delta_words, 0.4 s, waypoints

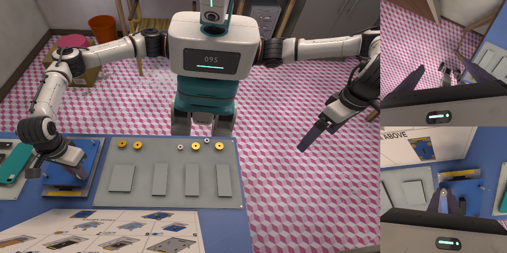R -357 670 290, 0 100 0, -97 0 25, 21. L 416 527 357, 0 100 0, -87 0 -49, 128. Base. Camera 743, 2 80 60, 100 -3 0

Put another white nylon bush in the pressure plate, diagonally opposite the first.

R down 4 tipaway 0 close 4 L right 0
